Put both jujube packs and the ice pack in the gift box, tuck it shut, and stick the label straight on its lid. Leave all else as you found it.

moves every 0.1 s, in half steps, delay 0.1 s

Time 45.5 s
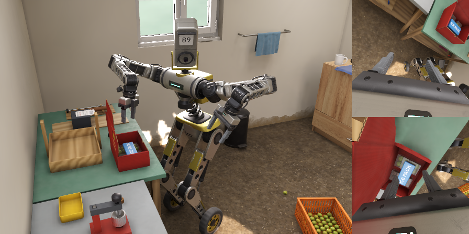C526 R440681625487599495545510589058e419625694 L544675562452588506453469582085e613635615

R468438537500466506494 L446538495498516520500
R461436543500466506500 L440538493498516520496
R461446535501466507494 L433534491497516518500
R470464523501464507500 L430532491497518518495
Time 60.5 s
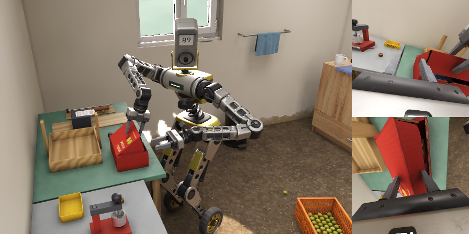C526 R449696607466593488588536531058e439623676 L478690572407505463463498593050e600683602

R504522502495500519500
R501516502494500515500
R500510500498500510500
hold
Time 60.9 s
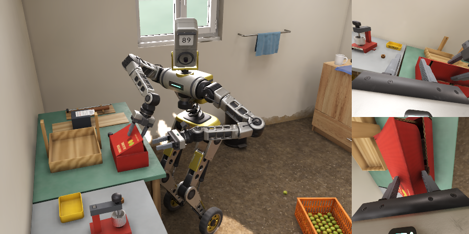C526 R450700608454587483583549529058e444622674 L478690571407505463463498593050e600683602

R497504500500500500500
hold
hold
R501506502501500502512
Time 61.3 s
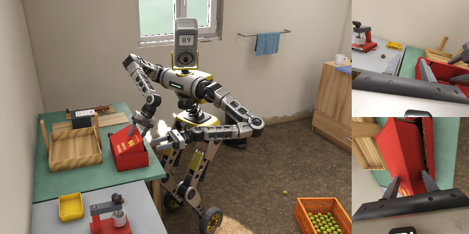C526 R450700608454587483582549529058e444622674 L478690571407505463463498593050e600683602

R507508502500500500527
R515512506502500493500
R519512507504500486500
R518516506505500488500
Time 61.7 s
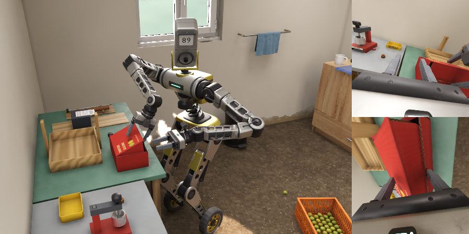C526 R452702609456588484584547529085e443623674 L478690571407505463463498593050e600683602

R514522504504500489500
R511528504504500489500
R510526502504500489500
R507522502504500489500
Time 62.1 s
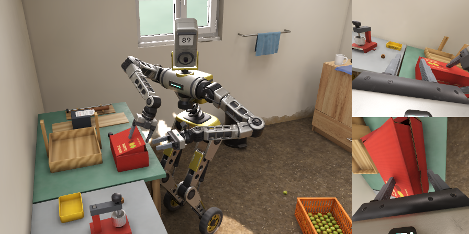C526 R454706609463592487587540530085e441626673 L478690571407505463463498593050e600683602

R506520500502500490500
R504518502502498493500
R503516500 L502500499
R501514502502500499500
